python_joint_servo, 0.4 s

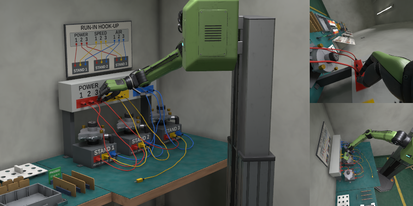R joints -21 65 65 38 24, 450 -572 267, 71 -21 -67, 62 63 47, 0, tips 16 36 123, 16 58 125, 7 45 63, -10 43 56. Torso joints 867. Base. Camera 329 1687 733, -6 -98 -21, -100 6 -1
arm.servo_j([-0.365, 1.127, 1.137, 0.671, 0.414])
arm.gripper.move(0.000)
arm.move_thumb(0.016, 0.036, 0.123)
arm.move_index(0.016, 0.058, 0.125)
arm.move_middle(0.007, 0.045, 0.063)
arm.move_ring(-0.010, 0.043, 0.056)
torso.move(0.867)
base.move(0.000, 0.000, 0.000)

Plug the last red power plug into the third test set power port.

arm.servo_j([-0.320, 1.091, 1.091, 0.674, 0.375])
arm.move_thumb(0.021, 0.075, 0.102)
arm.move_index(0.024, 0.022, 0.103)
arm.move_middle(0.007, 0.045, 0.062)
